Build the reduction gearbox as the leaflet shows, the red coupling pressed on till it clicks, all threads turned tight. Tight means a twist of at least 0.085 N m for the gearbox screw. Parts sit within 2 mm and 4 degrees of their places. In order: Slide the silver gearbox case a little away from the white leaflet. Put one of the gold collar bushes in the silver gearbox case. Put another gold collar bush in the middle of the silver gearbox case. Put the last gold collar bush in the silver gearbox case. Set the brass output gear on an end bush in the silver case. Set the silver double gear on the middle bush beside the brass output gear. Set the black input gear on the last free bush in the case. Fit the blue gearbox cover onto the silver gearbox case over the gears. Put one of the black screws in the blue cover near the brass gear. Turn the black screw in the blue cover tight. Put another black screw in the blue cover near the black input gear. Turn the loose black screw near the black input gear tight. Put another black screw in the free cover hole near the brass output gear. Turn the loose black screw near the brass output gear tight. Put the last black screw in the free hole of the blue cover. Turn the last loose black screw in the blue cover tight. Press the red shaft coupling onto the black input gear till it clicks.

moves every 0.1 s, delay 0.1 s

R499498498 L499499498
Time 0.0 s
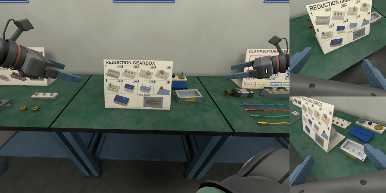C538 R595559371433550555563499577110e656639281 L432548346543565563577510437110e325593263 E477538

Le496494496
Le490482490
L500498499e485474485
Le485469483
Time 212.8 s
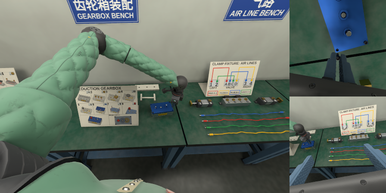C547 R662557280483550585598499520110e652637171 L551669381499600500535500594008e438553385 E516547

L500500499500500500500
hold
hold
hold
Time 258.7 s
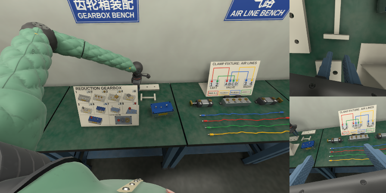C547 R663556280483550585598499520110e654636171 L483669424500600500491500400024e389546374 E516547

L471506516500463500500e487518495
L468509519500463500500e485523493
L464511520501467500500
L468513519501477500500
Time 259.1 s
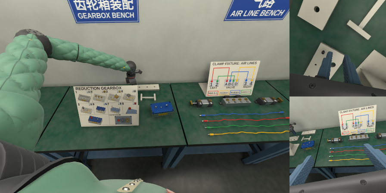C547 R663556280483550585598499520110e654636171 L469673433500600500547500412024e380552370 E516547

L475512514500487500500
L485510508500495500500
hold
hold
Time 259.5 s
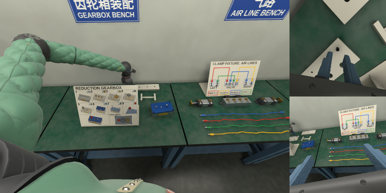C547 R664556280483550585598499520110e654636171 L462677437500600500557500418024e378555368 E516547

hold
L499505499
L499512499
L499517499
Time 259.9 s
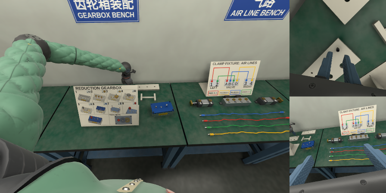C547 R664556280483550585598499520110e654636171 L462679437500600500557500418024e379556369 E516547

L499517500
L499514500
L499511499
L499509499
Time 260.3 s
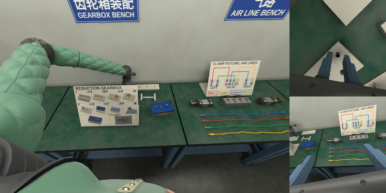C547 R664556279483550585598499520110e654636171 L462686437500600500557500418024e381560370 E516547

L499508499
L499505499
hold
hold
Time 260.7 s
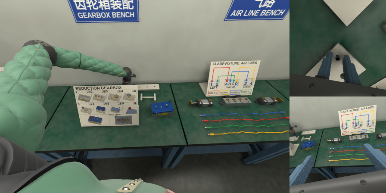C547 R664556280483550585598499520110e654636171 L462689437500600500557500418024e381562370 E516547

hold
L499498499500500500476
hold
hold
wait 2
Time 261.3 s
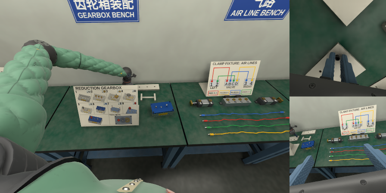C547 R664556280483550585598499520110e654636171 L462688437500600500557500418009e381562370 E516547

hold
L499495499
L499489499e505495503
L499482500
L499479500
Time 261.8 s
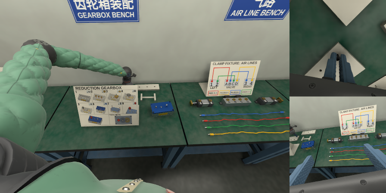C547 R664556279483550585598499520110e654636171 L463687436500600500557500418008e381560370 E516547

L502476496500495500500
L509472490500487500500
L516471485500477500500
L520477481500469500500
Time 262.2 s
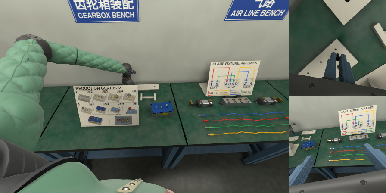C547 R664556279483550585598499520110e654637171 L465676434500600501567500426008e379554369 E516547

L522482480500464500500e510490506
L523486478499462500500
L524489478499462500500
L524491478500462500500
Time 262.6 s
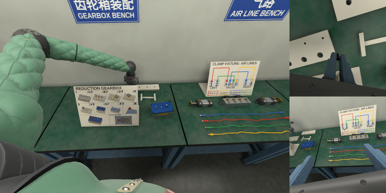C547 R664557280483550585598499520110e654637171 L474670427500600500592500462008e380551370 E516547

L524492478500462500500e515497507
L524493478500463500500
L524495477500463500500
L525496477500462500500
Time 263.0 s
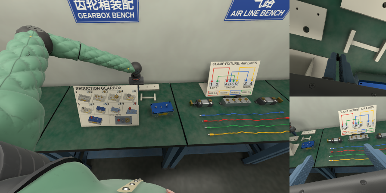C547 R664556280483550585598499520110e654636171 L485667417499600500598500521008e386549372 E516547

L525497477500462500500e518503508
L525498477500462500500e519502508
L524499477500462499500e520501508
L524501477500463500500e521507508
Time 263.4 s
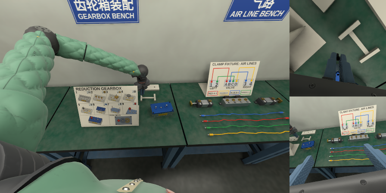C547 R663557280483550585598499520110e653637171 L496667408499600500572500569008e392550375 E516547

L525500477500463500500e521508508
L526504476500464500500e524510509
L524505477500471499500e525508508
L519508481500483500500e522509507
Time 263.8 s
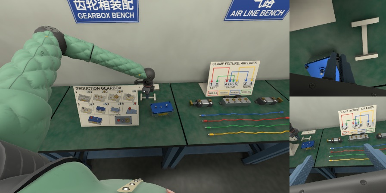C547 R663557280483550585598499520110e653637171 L507668399499600500529500596008e399551378 E516547

L513506487500492500500
L505503494
hold
hold
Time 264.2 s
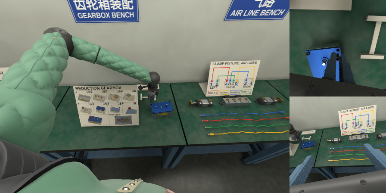C547 R663556280483550585598499520110e653636171 L512670395499600500518500598008e402552379 E516547

L498499499
L499501499
L499505500
L499507500
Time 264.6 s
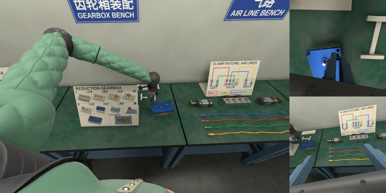C547 R663556280483550585598499520110e654636171 L512670395499600500518500598008e403553379 E516547

L498507500
L498505500
hold
L499499499500500499500
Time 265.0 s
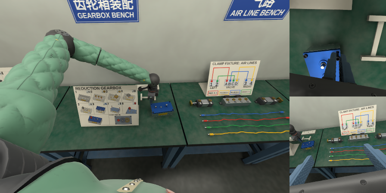C547 R663556280483550585598499520110e654636171 L511673395499600500518500598008e403555379 E516547

hold
hold
L499503499
L499507499
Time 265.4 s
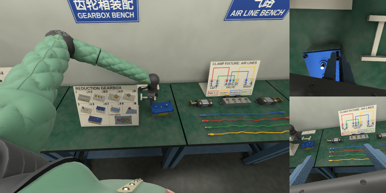C547 R663556280483550585598499520110e654636171 L511673395500600500518500598008e403555379 E516547

L499509498
L499508499
L499507499
L499506500
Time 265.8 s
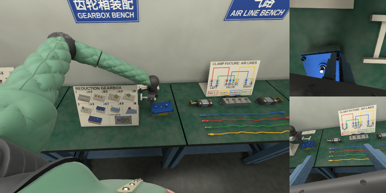C547 R663556280483550585598499520110e654636171 L511677395500600500518500598008e404557379 E516547

hold
hold
hold
L499502499501522500500e507498502
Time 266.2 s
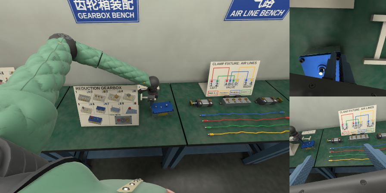C547 R663556280483550585598499520110e654636171 L512678395500600500518500598008e404558380 E516547

L499502499501545500500
L499502499500556500500e511496503
L499502499500558500500
L499502499500557500500e511495503
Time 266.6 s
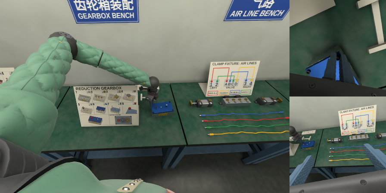C547 R663557280483550585598499520110e653637171 L512679395500600500563500577008e406556380 E516547

L499502499500557500500
L499502499500558500500e511495503
L499502499500557500500
L499502499500558500500
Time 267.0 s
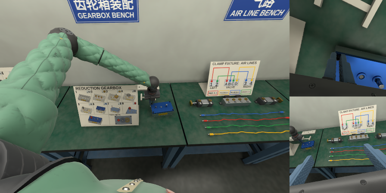C547 R663556280483550585598499520110e654636171 L512678395500600500600500497008e408551381 E516547

L499502499500558500500e509498503
L499502499500558500500
L499502499500557500500e509497502
L499502499500558500500
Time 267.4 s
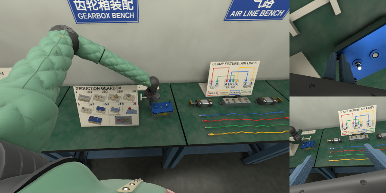C547 R663557280483550585598499520110e653637171 L512679395500600500566500424008e410550381 E516547

L498502499500557500500e509496502
L498501499500558500500
L498501499500558500500
L498501499500558500500e509498502
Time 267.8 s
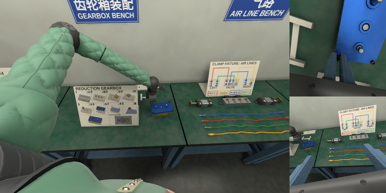C547 R663557280483550585598499520110e653637171 L512679395500600500500500400008e411548381 E516547

Re502498500 L498501500500558500500
L499501500500556500500
L499501500501556500500e507500501
Re502498501 L499501500501557500500
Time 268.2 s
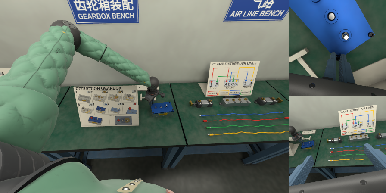C547 R663557280483550585598499520110e653637171 L512679395500600500427500432008e412546382 E516547

L499501500500558500500
L499501500500558500500
L499501500501557500500
L499501500501556500500e509499502
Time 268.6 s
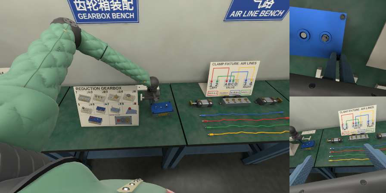C547 R663557280483550585598499520110e653637171 L512679395500600500402500517008e414544382 E516547

Re502499501 L499501500501538500500
hold
L499501500500504500500
L499501500500500500500
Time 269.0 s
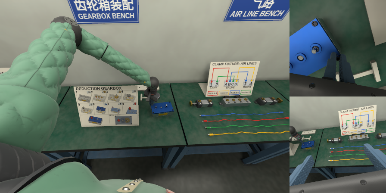C547 R663557280483550585598499520110e654636171 L512679395500600500418500558008e415543382 E516547

hold
L499501500500499500510
L499501500500500500506
hold
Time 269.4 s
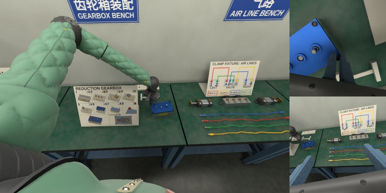C547 R663557280483550585598499520110e654636171 L512679395500600500419500558012e415543382 E516547

hold
L499498499501498500500
L499497498501481500500e491519499
L499498499500460500500
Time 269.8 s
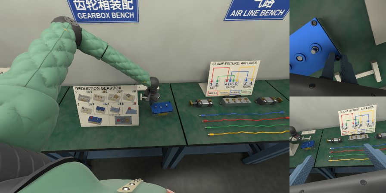C547 R663557280483550585598499520110e653636171 L512679395500600500417500556014e415543382 E516547

L497500499500446499500
L499498500500443499500e499509500
L499499499500444500500
L500498499500444500500
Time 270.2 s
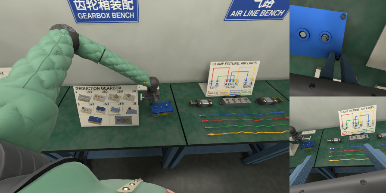C547 R663557280483550585598499520110e654637171 L512679395500600500401500484014e410550381 E516547

L499499499500444499500e500509500
L499498500500444499500
L498499499500443500500
L498499499500444500500e500509500
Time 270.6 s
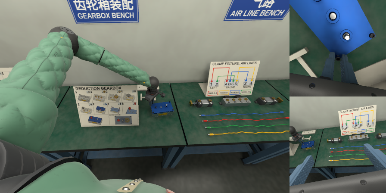C547 R663557280483550585598499520110e653637171 L511679395500600500453500412014e407553380 E516547

L499499499500444500500
L500498500500444500500
L499498499500444500500e500508500
Re501498500 L499498499501444500500
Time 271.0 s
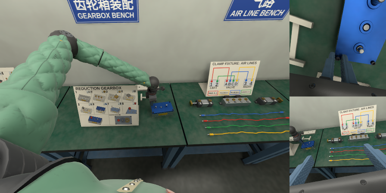C547 R663556280483550585598499520110e653636171 L512679395500600500522500402014e406555380 E516547

L499498499501444500500
L499497500500443499500
L498501499500443499500
L499499500500444500500
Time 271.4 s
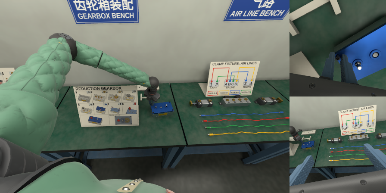C547 R663557280483550585598499520110e653637171 L511679395500600500586500449014e404558379 E516547

L499499499500444500500e502509500
L499498499500443500500
L499498499500443500500
L498499499500443500500e500511499
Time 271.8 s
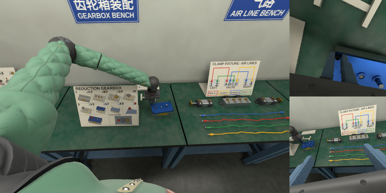C547 R663557280483550585598499520110e653637171 L512678395500600500596500527014e402561379 E516547

L499499499500443500500
L499498500500444500500
L499499499500443499500e499514498
L498499499500457499500
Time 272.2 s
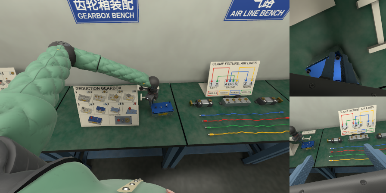C547 R663557280483550585598499520110e653637171 L512679395500600500537500593014e400567377 E516547

L499498499500480500500
L499498500500495500500
hold
L498499499500500500486
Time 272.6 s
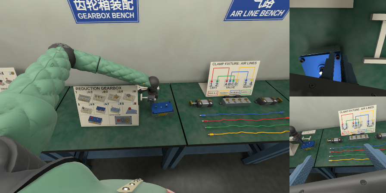C547 R663557280483550585598499520110e653637171 L512678395500600500520500598014e399568377 E516547

hold
L499499499
hold
hold
L499499499500514500500
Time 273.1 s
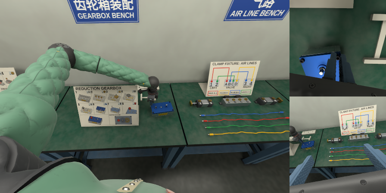C547 R663557280483550585598499520110e653637171 L512678395500600500520500598008e399568377 E516547

L499499499500536500500e507494503
L499499499500552500500
L499499499501556500500e509490504
L499499499501556500500
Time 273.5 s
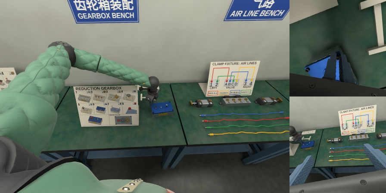C547 R663557280483550585598499520110e653637171 L512679395500600500559500581008e400566378 E516547

L499499499500556500500
L499499499500555500500e508493503
L499499499500556500500
L499499499500558500500e509492503
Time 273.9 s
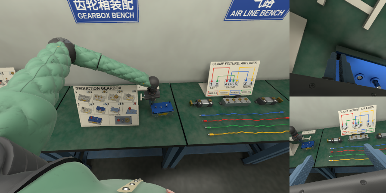C547 R663557280483550585598499520110e653636171 L512678395500600501600500504008e403560379 E516547

L499499499500558500500
L499499499500556500500e509493503
L499499499500556500500
L499499499500557500500e510495503
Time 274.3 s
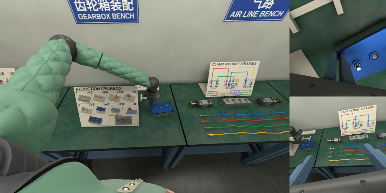C547 R663557280483550585598499520110e653637171 L512679395500600500571500429008e405557379 E516547

L499499499500556500500
L499499499500556500500e511494503
L499499499500556500500
L499499500501555500500
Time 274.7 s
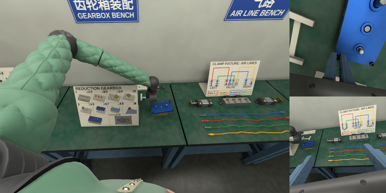C547 R663557280483550585598499520110e653636171 L512678395500600500507500400008e406554380 E516547

L499499500500556500500e509495503
L499499500500557500500
L499499499500557500500
L499499500500557500500e508496502
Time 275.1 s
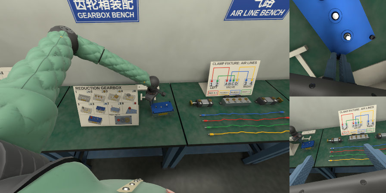C547 R663556280483550585598499520110e654636171 L512678395500600500433500426008e408551381 E516547

L499499500500556500500
L499500500501556500500e508494502
L499500500501557500500
L499500500500557500500
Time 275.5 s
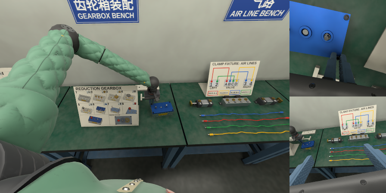C547 R663557280483550585598499520110e653637171 L512679395500600500400500508008e411549381 E516547

L499500500500546500500e508498502
Re502498501 L499499500500525500500
hold
hold
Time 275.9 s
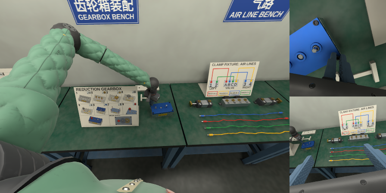C547 R663558280483550585598499520110e653638171 L512679395500600500418500557008e411548381 E516547

hold
L499499499500500500510
L499499499501500500506
hold
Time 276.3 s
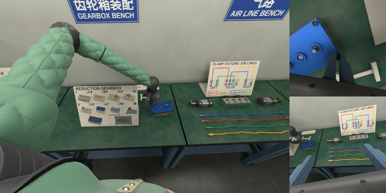C547 R663557280483550585598499520110e653637171 L512679395500600500418500557018e411548381 E516547

hold
L498499499500489499500
L498499499500468499500e502504500
Re502498500 L499499499500452500500
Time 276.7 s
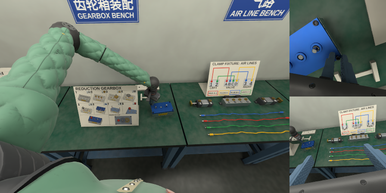C547 R663557280483550585598499520110e654637171 L511679395500600501412500548014e410548381 E516547

L500498500500445500500
L499497500500443500500
L497502499500443499500
L499499499500443499500
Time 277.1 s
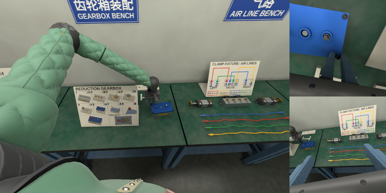C547 R663557280483550585598499520110e653637171 L511679395500600500404500471014e409550381 E516547

L499499499500444499500e500510500
L499498499500443500500
L499498499500443500500
L499499499500444500500e500508500
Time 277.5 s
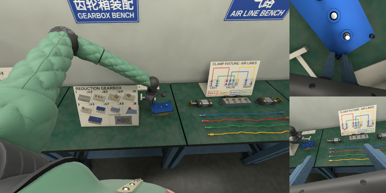C547 R663557280483550585598499520110e653636171 L512679395500600500455500411014e407553380 E516547

L499499499500443499500
L499499500500444499500
L498499499500443500500e501509500
L499499499500444500500
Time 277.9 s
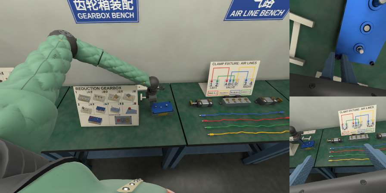C547 R663557280483550585598499520110e653636171 L511679395500600500534500406014e405556380 E516547

L499499499500444500500
L499499499500444500500e498511499
L499498500500444500500
L499499499500444500500e499511499
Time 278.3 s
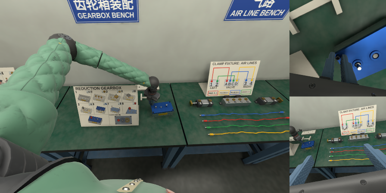C547 R663557280483550585598499520110e653636171 L512678395500600500591500460014e403559379 E516547

L498500499500443500500e499511499
L499498500500444500500
L499499499500444500500e499510499
L499499499500444500500
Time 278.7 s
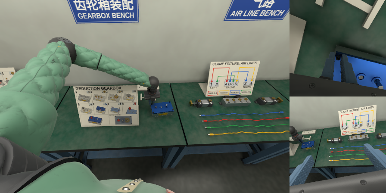C547 R663557280483550585598499520110e653637171 L512679395500600500592500539014e401563378 E516547

L499499499500443500500e500510499
L499499500500444500500
L499499499501451500500
L498499499500471500500
